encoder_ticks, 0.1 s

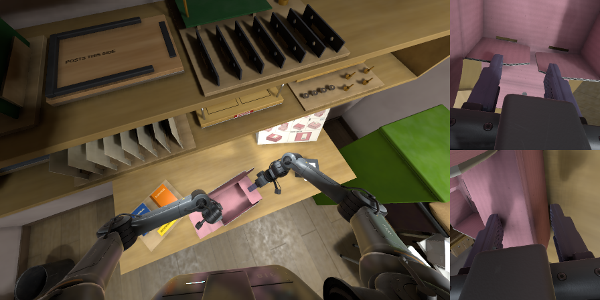R joints 25 38 -59 71 -66 -2 74, 316 -182 77, -27 52 -81, 37 -72 -59, 58. L joints 22 23 -79 96 -63 -62 77, 209 51 81, 2 0 -100, -89 -45 -2, 52. Torso joints 746. Base. Head -5 69. Camera 216 -5 973, 36 -3 -93, -9 -100 0
2334,2481,1380,2860,1295,2025,2887,58,2298,2315,1143,3144,1326,1337,2922,52,746,0,0,2048,1991,2830

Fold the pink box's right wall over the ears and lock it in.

2294,2493,1380,2964,1351,1930,2932,54,2300,2317,1137,3127,1344,1348,2908,53,745,0,0,2048,1991,2830
